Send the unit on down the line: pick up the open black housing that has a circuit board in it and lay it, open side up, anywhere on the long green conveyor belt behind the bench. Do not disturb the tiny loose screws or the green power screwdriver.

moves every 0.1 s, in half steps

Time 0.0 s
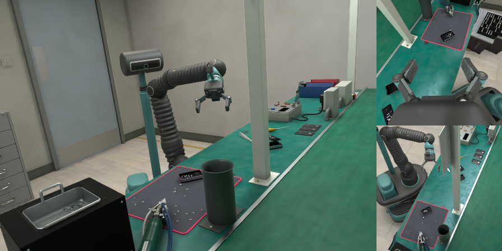C516 R515559506481555419403501524096e454549614

R500500500500500500471
R499502494500504500500
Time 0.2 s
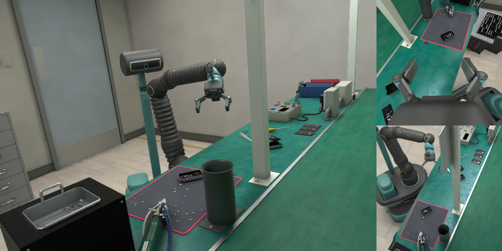C516 R515559506480555419403501524096e454549614

R495506484502508499500
R491512470503516498500
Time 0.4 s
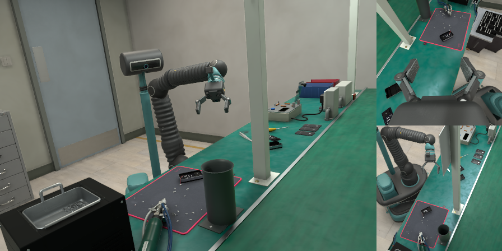C516 R514560504478555420404502528085e455549613

R486516457504524495500
R482520446504532495500
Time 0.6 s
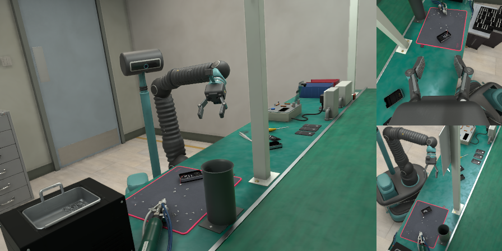C516 R512562499471557423407503537067e460548610

R481522441505534497500
R482524439505536497500
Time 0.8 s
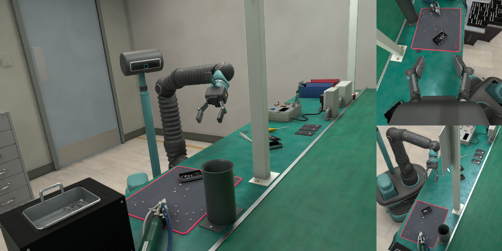C516 R510564493462559429413503549067e466547605

R480524440505536497500
R480524440507536496500
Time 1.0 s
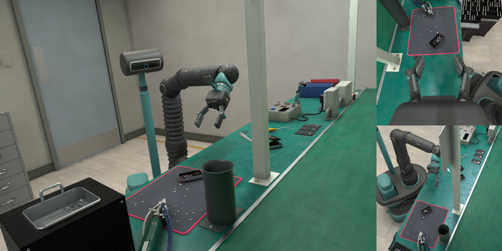C516 R508567486454562436420503560067e472547598

R480524440506536494500
R480526440504536495500
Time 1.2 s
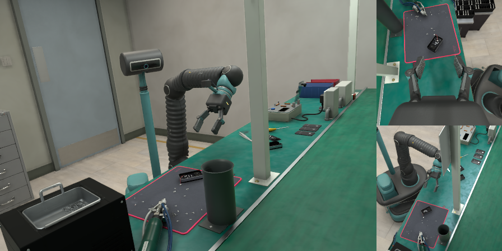C516 R506569480447564444429503571067e478547590

R480526440505536497500
R481526441505536497500
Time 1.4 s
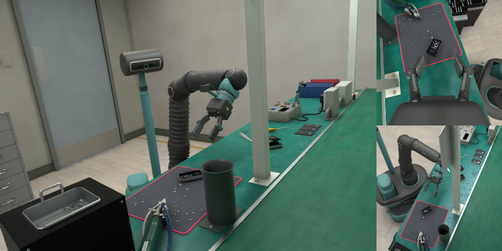C516 R504572473441566453439502579067e484549582

R481528441505536497500
R481528444505534497500
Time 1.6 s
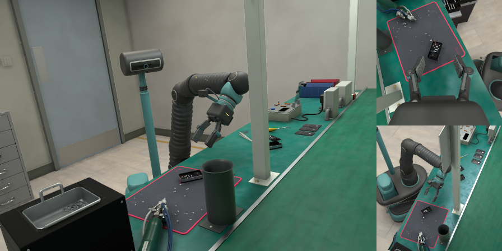C516 R502575467437568463450502587067e488552573

R480528447504532495500
R482524457504528495500
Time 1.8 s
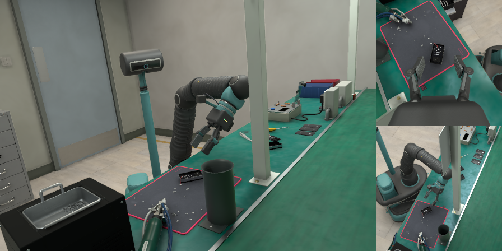C516 R500578462434570471461501592067e492555564

R487520470503520498500
R491512485502510499500
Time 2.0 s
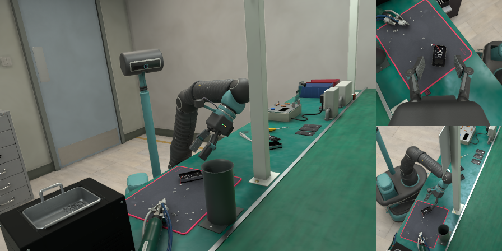C516 R499580459433571476467500594067e494558557

R497504495500504500500
hold
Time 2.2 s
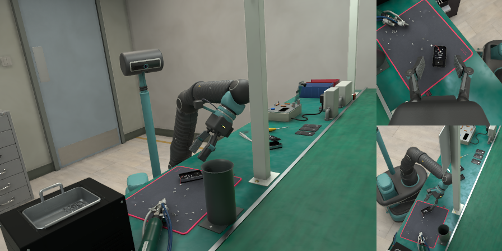C516 R498580459433571477468500595067e494559556

hold
R498502501
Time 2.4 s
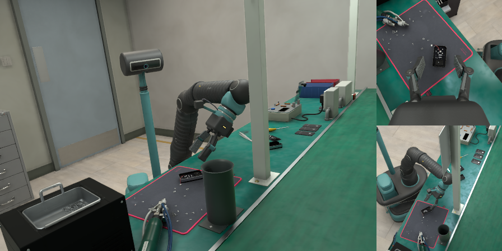C516 R498580459433571477468500595067e494559556

R493512500
R486524497
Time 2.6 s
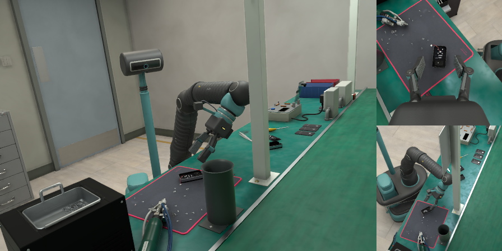C516 R497582458433570477467500595067e493558556

R480538493
R474546492
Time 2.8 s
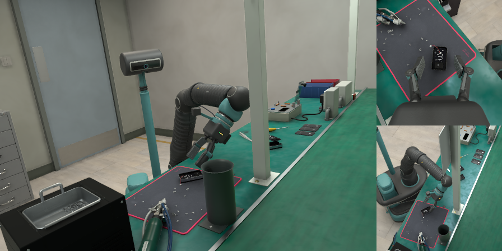C516 R495586458433570477468500595067e492558557

R477544493498498501500
R483536494
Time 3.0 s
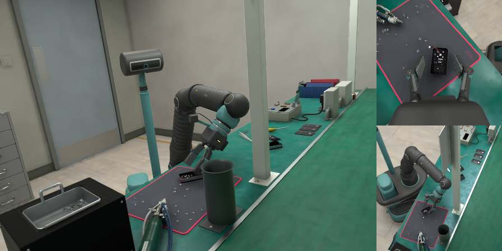C516 R493591457433570476467500594067e491557558

R486524497500500500500
R492516498
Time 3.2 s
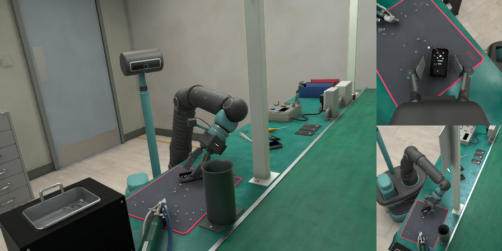C516 R491593456433570476467500594067e490557558

R497508499
hold
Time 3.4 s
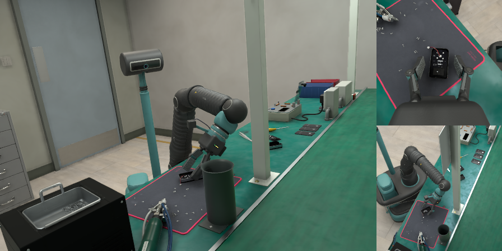C516 R491594456433570476467500594067e490557558

hold
R500498500500500500469
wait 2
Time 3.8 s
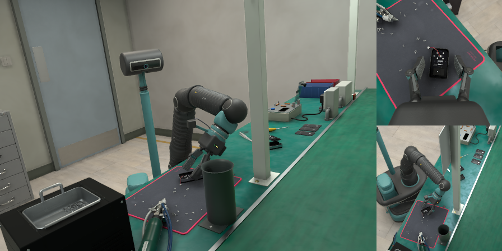C516 R491594456433570476467500594067e490557558

hold
hold
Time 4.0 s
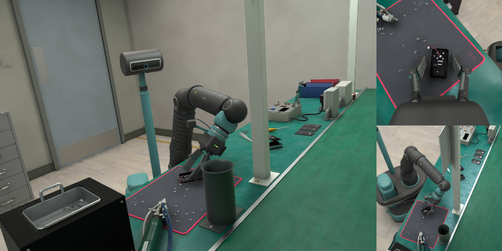C516 R491594456433570476467500594055e490557558

hold
hold
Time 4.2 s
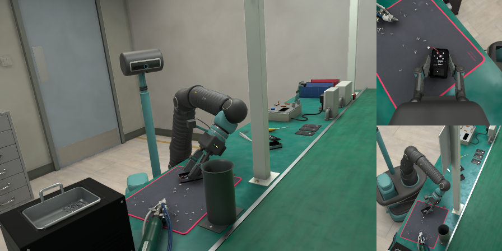C516 R491594456433570476467500594043e490557558

hold
R500492500
R501478502
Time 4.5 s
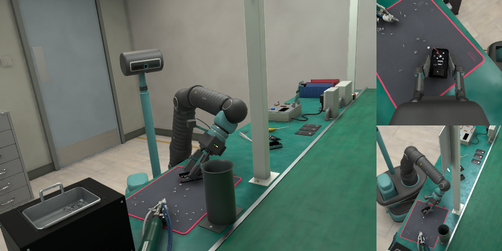C516 R491593456433570476467500594043e490557558

R503464505
R508454509
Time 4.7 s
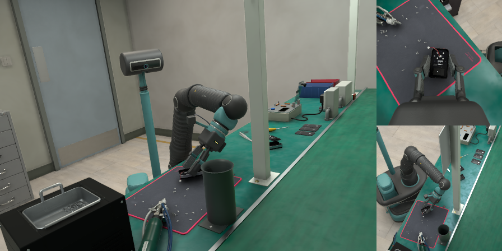C516 R491590457433570476467500594043e490557558

R511456510
R510468508
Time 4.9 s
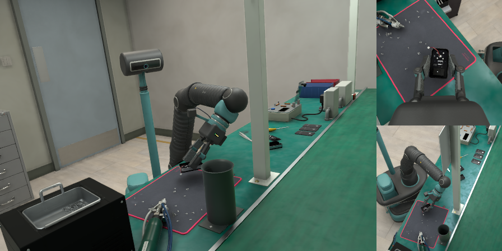C516 R493585458433570476467500594043e491557558

R505484504
R501494502
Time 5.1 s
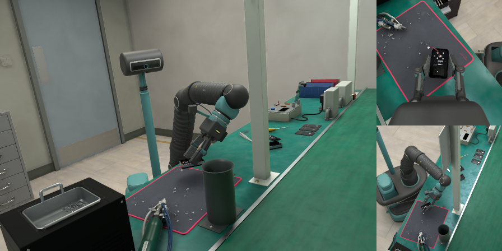C516 R493583458433570476467500594043e491557558

hold
hold
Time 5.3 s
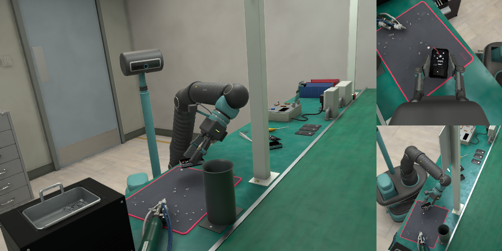C516 R493583458433570476467500594043e491557558

R513498506500494500500
R527496514500488500500
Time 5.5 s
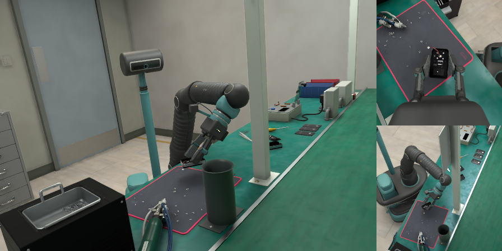C516 R495583459433570475465500593043e491557559

R547494523500478500500
R561496529500472500500
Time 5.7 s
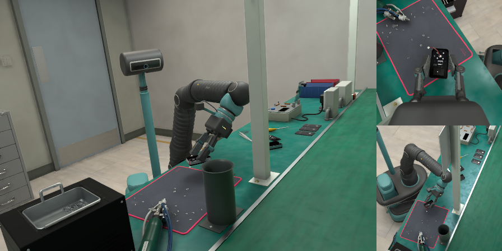C516 R500582462436570469456500590043e491555562

R573496533500466500500
R579496534502464499500
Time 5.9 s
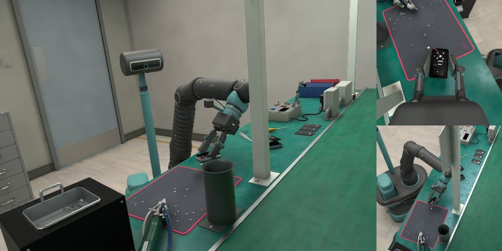C516 R508582465440570461445500584043e491554567

R583494534501462497500
R586496530499462498500
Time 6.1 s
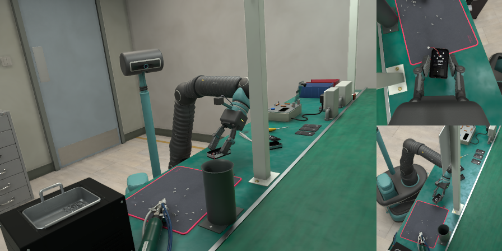C516 R517581469446570453434500575043e491552572

R586496528499464498500
R586496523502464499500
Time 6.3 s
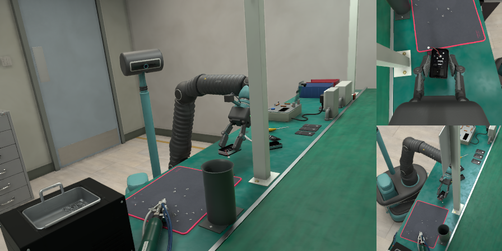C516 R527581472453570446425500566043e491551575

R586496519502462499500
R588498515500462500500
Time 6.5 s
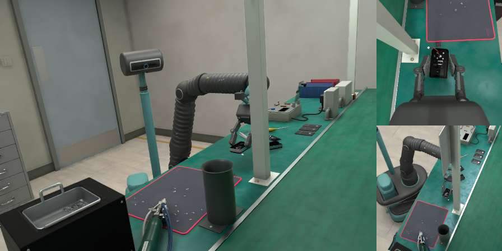C516 R536580474461570441417500555043e492551577

R590500509500462500500
R591502504500464500500
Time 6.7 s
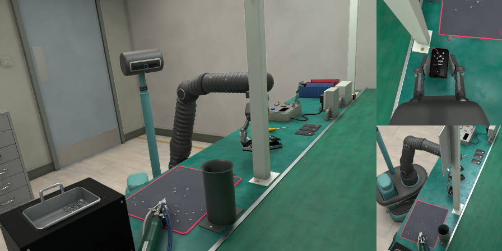C516 R545580474469570436410499543043e494551578

R590502495499464498500
R589502489499462498500
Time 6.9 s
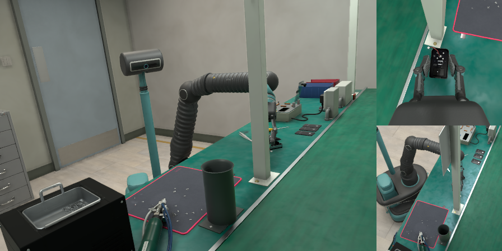C516 R555581474477570432405500531043e496552577

R586502481501462497500
R585504470502462499500
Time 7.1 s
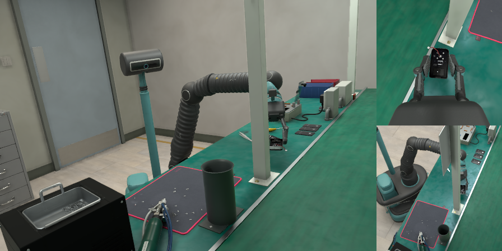C516 R564581472487571430402500518043e499553576

R582506462500462500500
R580508459499462498500
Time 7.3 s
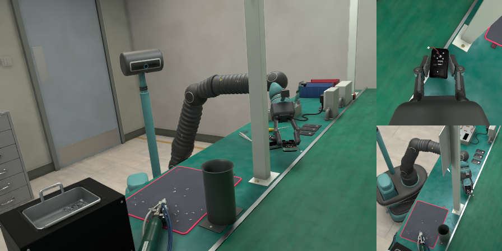C516 R573582468497570429400499504043e502555572

R577508457499464498500
R572510457499464498500
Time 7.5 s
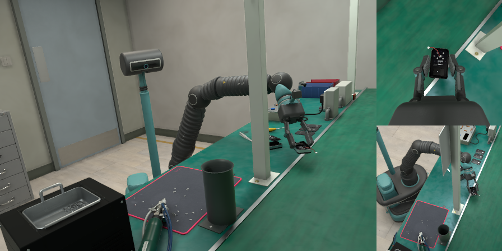C516 R581583463506571429400500491043e506557569

R566514463499468498500
R559520467499472498500
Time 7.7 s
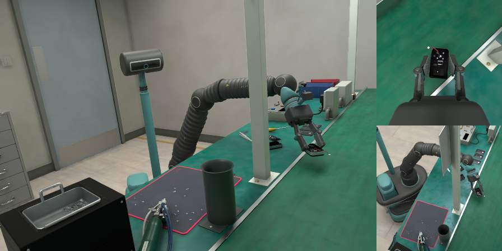C516 R588584460514570431402500480043e509560565

R550530470500482500500
R539536476500492500500
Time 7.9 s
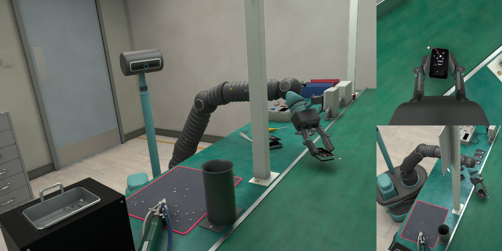C516 R593588457518571431403500475043e512562562

R527536484
R517532490
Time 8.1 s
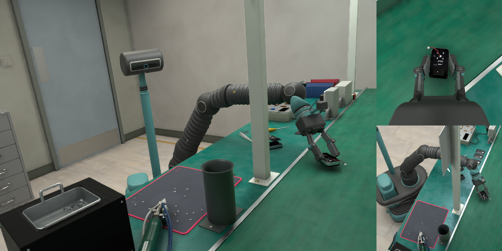C516 R596592455518571431403500474043e515564560

R509526495
R504516500
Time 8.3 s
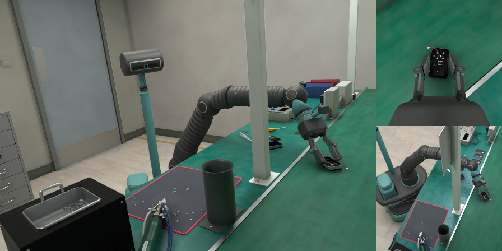C516 R597594455518570431403500474043e515565559

R502508499
R500502500
R500502500
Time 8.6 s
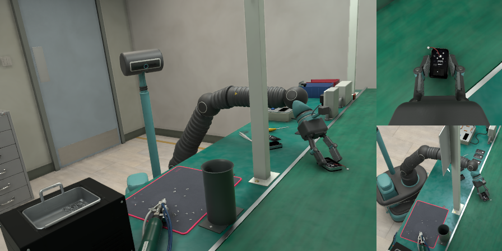C516 R597595455518570431403500474043e515565559

hold
R500502500500500500524
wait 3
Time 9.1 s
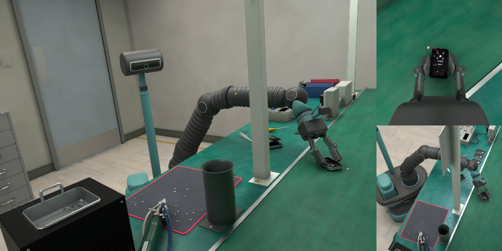C516 R597595455518570431403500474043e515565559

hold
hold
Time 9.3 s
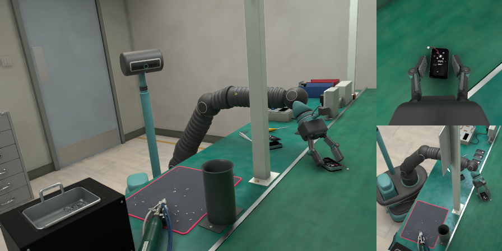C516 R597595455518570431403500474066e515565559

hold
hold
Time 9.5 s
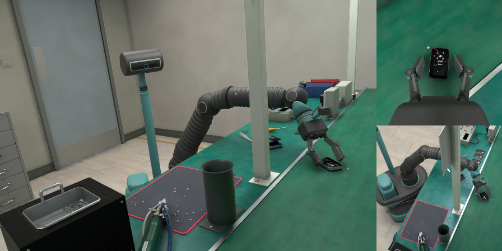C516 R597595455518570431403500474067e515565559

R500496500
R498486504
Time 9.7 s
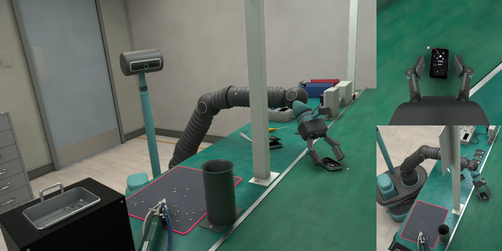C516 R597594455518570431403500474067e515565559

R496474509
R495456519
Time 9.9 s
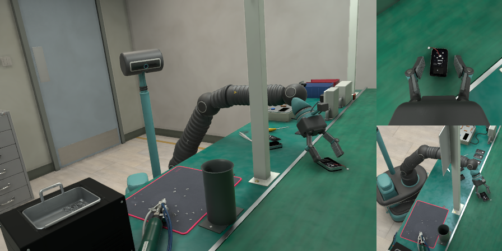C516 R596592456518570431403500474067e515565560

R493442527
R492434533
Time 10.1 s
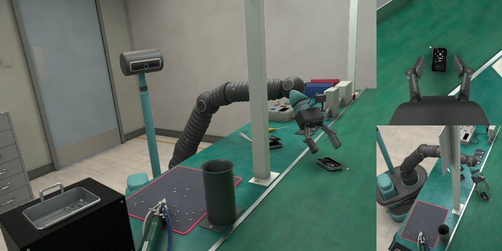C516 R596584459518570431403500474067e514564561

R491438536
R492446533
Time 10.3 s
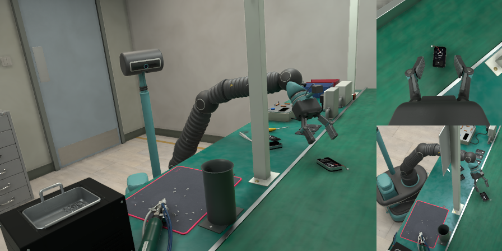C516 R595578463518570431403500474067e513562563

R493456527
R495470519
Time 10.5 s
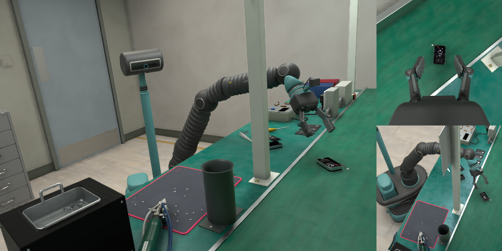C516 R594574466518570431403500474067e513562565

R496480512
hold
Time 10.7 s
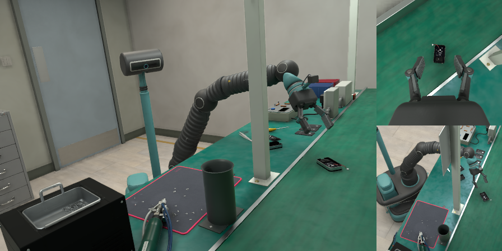C516 R594572467518570431403500474067e512561565

R499498503
R500500500
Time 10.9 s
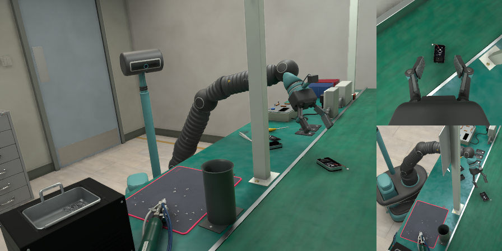C516 R594572467518570431403500474067e512561565

hold
hold
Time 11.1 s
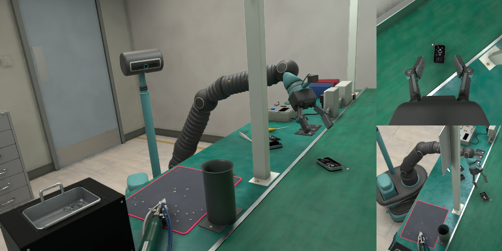C516 R594572467518570431403500474067e512561565

hold
hold
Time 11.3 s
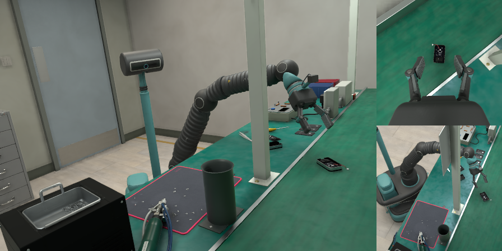C516 R594572467518570431403500474067e512561565

hold
hold
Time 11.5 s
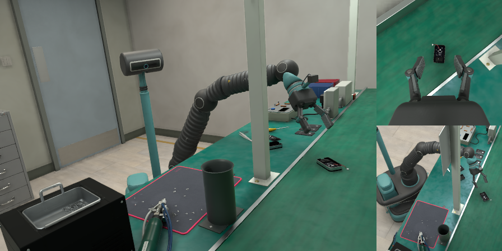C516 R594572467518570431403500474067e512561565

done
